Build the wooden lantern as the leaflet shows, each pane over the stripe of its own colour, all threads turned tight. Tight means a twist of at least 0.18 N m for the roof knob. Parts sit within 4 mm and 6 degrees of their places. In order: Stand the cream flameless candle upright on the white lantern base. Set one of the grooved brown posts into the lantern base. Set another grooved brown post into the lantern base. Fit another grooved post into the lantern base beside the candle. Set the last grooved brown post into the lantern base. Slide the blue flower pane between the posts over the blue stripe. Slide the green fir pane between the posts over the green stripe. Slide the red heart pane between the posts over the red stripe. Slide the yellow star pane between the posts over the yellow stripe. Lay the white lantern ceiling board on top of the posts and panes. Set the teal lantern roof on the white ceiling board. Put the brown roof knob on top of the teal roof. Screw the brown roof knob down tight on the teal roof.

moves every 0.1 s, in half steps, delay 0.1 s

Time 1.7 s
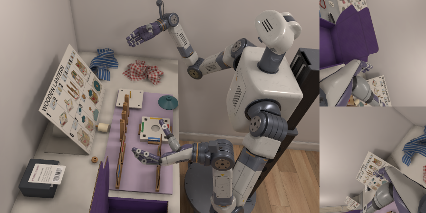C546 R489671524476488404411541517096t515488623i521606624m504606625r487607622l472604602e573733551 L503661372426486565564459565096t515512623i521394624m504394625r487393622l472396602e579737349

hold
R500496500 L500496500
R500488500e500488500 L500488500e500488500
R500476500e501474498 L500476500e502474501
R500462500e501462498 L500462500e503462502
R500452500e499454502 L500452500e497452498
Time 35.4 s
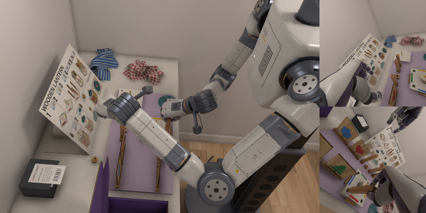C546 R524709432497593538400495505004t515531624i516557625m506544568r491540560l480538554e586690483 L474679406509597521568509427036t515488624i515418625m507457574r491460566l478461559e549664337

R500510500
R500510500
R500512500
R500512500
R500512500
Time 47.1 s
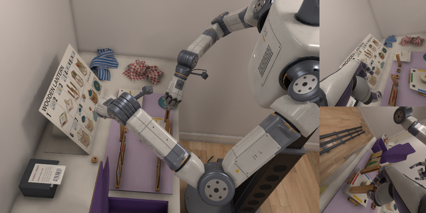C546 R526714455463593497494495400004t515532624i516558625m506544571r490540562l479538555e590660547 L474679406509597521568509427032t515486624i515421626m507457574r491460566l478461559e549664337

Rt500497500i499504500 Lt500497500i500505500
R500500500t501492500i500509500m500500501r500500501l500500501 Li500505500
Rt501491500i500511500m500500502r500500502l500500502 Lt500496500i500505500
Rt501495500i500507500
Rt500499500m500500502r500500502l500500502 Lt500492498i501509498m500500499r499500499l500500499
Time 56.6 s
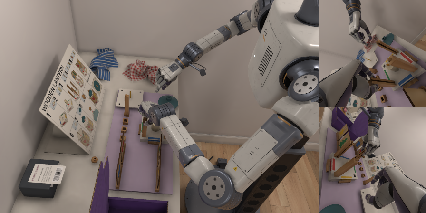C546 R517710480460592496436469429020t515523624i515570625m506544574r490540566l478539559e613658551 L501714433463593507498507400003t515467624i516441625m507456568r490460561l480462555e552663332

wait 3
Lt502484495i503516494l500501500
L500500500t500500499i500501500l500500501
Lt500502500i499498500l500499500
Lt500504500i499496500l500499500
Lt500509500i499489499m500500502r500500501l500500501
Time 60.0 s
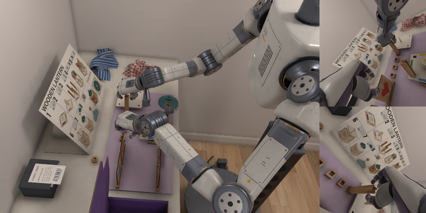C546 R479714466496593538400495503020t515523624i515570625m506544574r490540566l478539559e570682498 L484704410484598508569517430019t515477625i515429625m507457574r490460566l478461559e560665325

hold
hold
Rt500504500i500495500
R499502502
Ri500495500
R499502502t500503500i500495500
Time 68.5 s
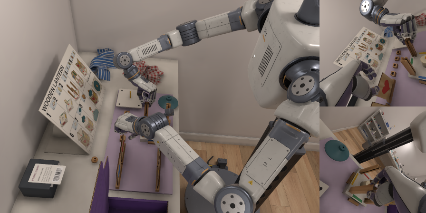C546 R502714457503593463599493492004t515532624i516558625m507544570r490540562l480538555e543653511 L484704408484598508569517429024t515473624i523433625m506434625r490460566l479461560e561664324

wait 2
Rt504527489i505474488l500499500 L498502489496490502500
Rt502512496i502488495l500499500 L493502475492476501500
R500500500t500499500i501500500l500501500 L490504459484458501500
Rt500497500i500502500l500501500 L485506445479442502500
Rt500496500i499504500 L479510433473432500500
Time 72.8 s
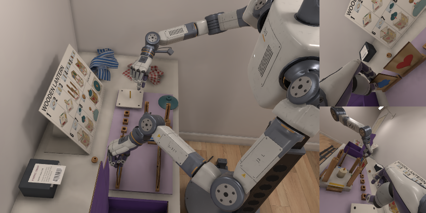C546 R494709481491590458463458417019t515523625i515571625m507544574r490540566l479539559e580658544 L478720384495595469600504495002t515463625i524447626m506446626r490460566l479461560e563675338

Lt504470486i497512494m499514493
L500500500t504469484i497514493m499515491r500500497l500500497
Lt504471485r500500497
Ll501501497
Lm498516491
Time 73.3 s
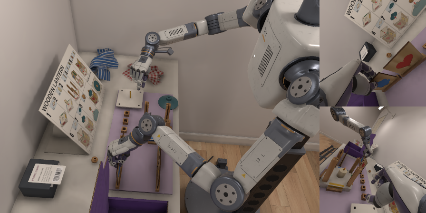C546 R494709481491590458463458417019t515523625i515571625m507544574r490540566l479539559e580658544 L478720384495595469600504495000t516460624i525447625m507447625r490460562l479461556e564675338

hold
hold
Lt503471485
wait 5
L500480500
L500458500
L500434500e481482489
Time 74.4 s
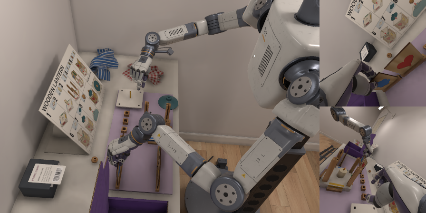C546 R494709481491590458463458417019t515523625i515571625m507544574r490540566l479539559e580658544 L478717384495595469600504495000t516460624i525447625m508447625r490460561l479462554e563675338

L502420501498502499500
L504398505498506499500
L508382513500510500500
L517374522500520500500
L525378530501530498500
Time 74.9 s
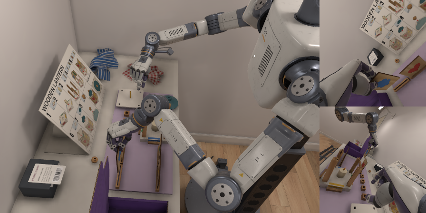C546 R494709481491590458463458417019t515523625i515571625m507544574r490540566l479539559e580658544 L479693386493595469599504490000t516460624i525447625m508447625r490460561l479462554e558670335

L540388548501546498500e469464485
L552406564500562500500
L563436580498576499500
L570466587500586500500
L573496591501590498500
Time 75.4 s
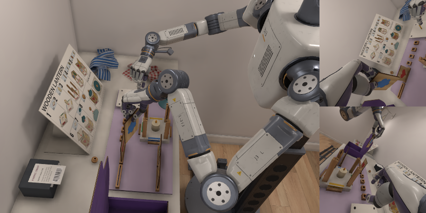C546 R494709481491590458463458417019t515523625i515571625m507544574r490540566l479539559e580658544 L490670401479595476582503443000t516460624i525447625m508447625r490460561l479462554e551662332

L573512591501590498500
L573524591501590498500
L569530589503588500500
L561538580503578500500
L550546568503566500500
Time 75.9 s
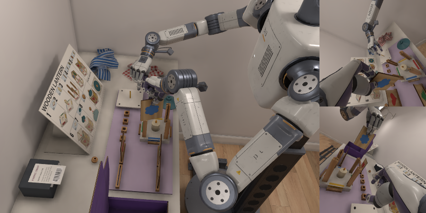C546 R494709481491590458463458417019t515523625i515571625m507544574r490540566l479539559e580658544 L508674424468595497519503402000t516460624i525447625m508447625r490460561l479462554e551662332

L531548542502542497500
L513544517
L502526504501504498500
L502510501
hold
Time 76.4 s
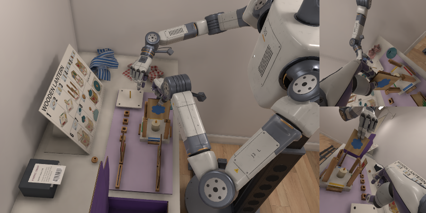C546 R494709481491590458463458417019t515523625i515571625m507544574r490540566l479539559e580658544 L513683432469595505494504400000t516460624i525447625m508447625r490460561l479462554e552664334

hold
hold
L498502499502500501500
L498506499
L500510500502500501500
L500510500503502502500
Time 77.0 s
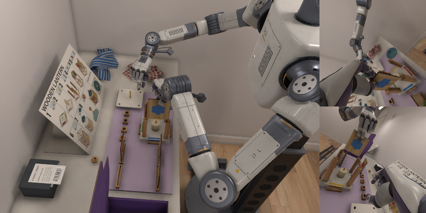C546 R494709481491590458463458417019t515523625i515571625m507544574r490540566l479539559e580658544 L513684432469595506494505400000t516460624i525447625m508447625r490460561l479462554e553664334

L500510500
L498510499
L500512500
L500512500
L500512500
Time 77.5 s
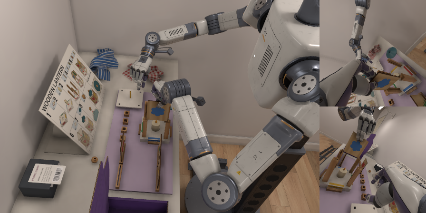C546 R494709481491590458463458417019t515523625i515571625m507544574r490540566l479539559e580658544 L513686432468594508493506400000t516460624i525447625m508447625r490460561l479462554e554665333

L500512500
L500508500
L500504500
hold
hold
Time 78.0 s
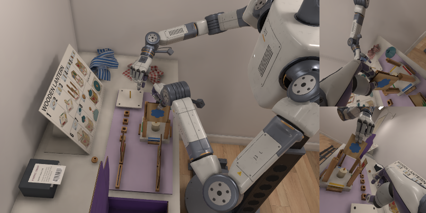C546 R494709481491590458463458417019t515523625i515571625m507544574r490540566l479539559e580658544 L513689432468594508493506400000t516460624i525447625m508447625r490460561l479462554e555666332

hold
L500518500
L500538500
L500558500
L502564501
L503568500
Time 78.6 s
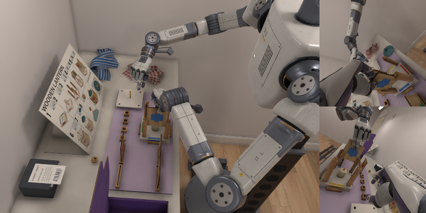C546 R494709481491590458463458417019t515523625i515571625m507544574r490540566l479539559e580658544 L513697432468595508493506400000t516460624i525447625m508447625r490460561l479462554e558668332

L501566498
L500560500
L500548500
L500534500
L500524500
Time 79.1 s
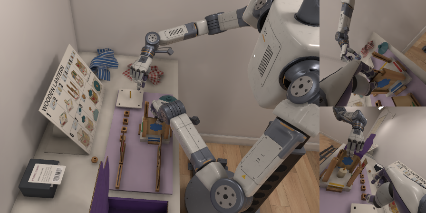C546 R494709481491590458463458417019t515523625i515571625m507544574r490540566l479539559e580658544 L513712432468595508493506400000t516460624i525447625m508447625r490460561l479462554e562672333

L500514500
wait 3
Lt501485494i498507497m498508496
Lt500499500i500501500m500501500
Lt500502500i500498500m500498500
Lt500503500i500496500m501496500
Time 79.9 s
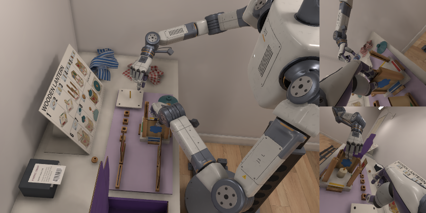C546 R494709481491590458463458417019t515523625i515571625m507544574r490540566l479539559e580658544 L513714432468594508493506400001t516462624i525446625m508446626r490460561l479462554e563672333

L500500500t500510500i501490500m501488500r500500501l500500501
Lt499512500i499488500m499488500r500500502l500500502
Lt499508500i499492500m498492500r500499503
Lm498498500r500500503l500500502
Ll500500502
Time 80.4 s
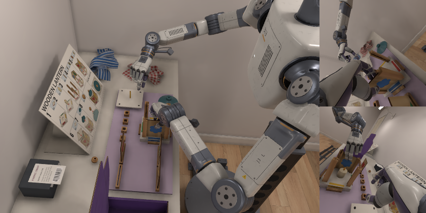C546 R494709481491590458463458417019t515523625i515571625m507544574r490540566l479539559e580658544 L513714432468594508493506400025t515473624i524434625m507433625r491460564l479462556e563672333

Lr499500502
Li499500500l500500501
Lr500500501l500500501
Ll500499501
L500498500
L500488500
L500472500
L500454500500498500500
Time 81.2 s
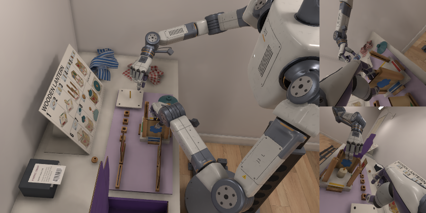C546 R494709481491590458463458417019t515523625i515571625m507544574r490540566l479539559e580658544 L513713432468594508493506400025t515473624i523433625m506434625r490460566l478461559e563672333

L500442497498496499500
L500444490500480493500
L501460478500456483500
L503478468503436475500
L504492463505424472500
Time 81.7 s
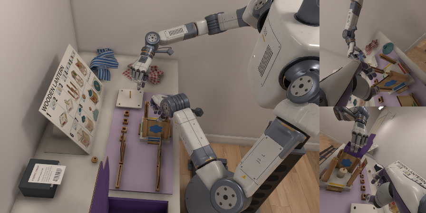C546 R494709481491590458463458417019t515523625i515571625m507544574r490540566l479539559e580658544 L513701430472596503508506401025t515473624i523433625m506434625r490460566l478461559e562671332

L503500461510420473500
L505506459514420473500e563538511
L504512456517420476500
L505516455521420478500
L506518453523420482500
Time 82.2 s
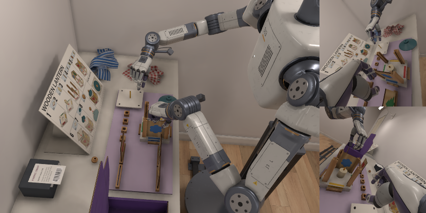C546 R494709481491590458463458417019t515523625i515571625m507544574r490540566l479539559e580658544 L515701419495600503570505429025t515473624i523433625m506434625r490460566l478461559e576679334

L508522454525420486500
L507532459525426489500
L507542466520440492500
L505550476512460497500
L503550490506480499500
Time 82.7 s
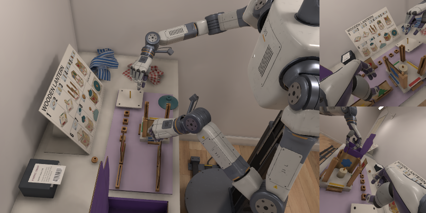C546 R494709481491590458463458417019t515523625i515571625m507544574r490540566l479539559e580658544 L517708409500597524599503487025t515473624i523433625m506434625r490460566l478461559e598686338

L500546497
L500542500
L500532500
hold
hold
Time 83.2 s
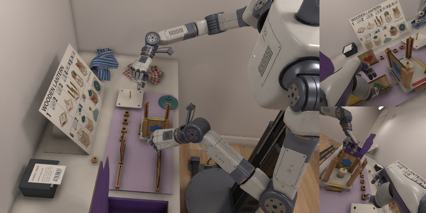C546 R494709481491590458463458417019t515523625i515571625m507544574r490540566l479539559e580658544 L518719408498597526600503496025t515473624i523433625m506434625r490460566l478461559e605687340

hold
L500500500t500496500i500503500m500505500
hold
Lt500496500i500503500m500505500
Lt500496500i500503500m500505500
Li500503500m500505500
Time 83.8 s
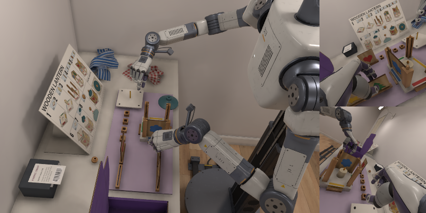C546 R494709481491590458463458417019t515523625i515571625m507544574r490540566l479539559e580658544 L518719408498597526600503496017t515469624i523436625m506439625r490460566l478461559e605687340

L500502500t500496500i500503500m500505499
Lt499496500i500503500m500505499
Li500504500m500505500
Lt500496500
Lt500498500i500504500m500501500
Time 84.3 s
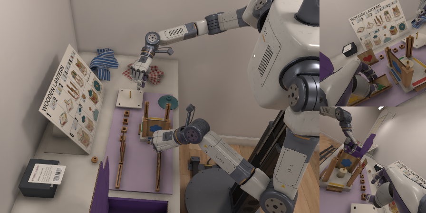C546 R494709481491590458463458417019t515523625i515571625m507544574r490540566l479539559e580658544 L518720408498597526600503496005t515464624i524441625m506446625r490460566l478461559e605687340

Lt500501500i500504501m500499500
hold
Li500505500
Lt501487496i499505497m499507497r500500499
Lt503475491i497510495m499512494r500500497l501500497
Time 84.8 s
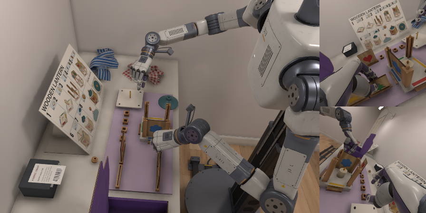C546 R494709481491590458463458417019t515523625i515571625m507544574r490540566l479539559e580658544 L518720408498597526600503496004t515465624i524447626m507446626r490460566l478461559e605687340

Lt504467485i496514493m499515492
Lt504470485i497514493r500500497
Lt504471486i498515493m499516491r500500497l500500498
Lr500500497l500500498
Lr500500497l501499498
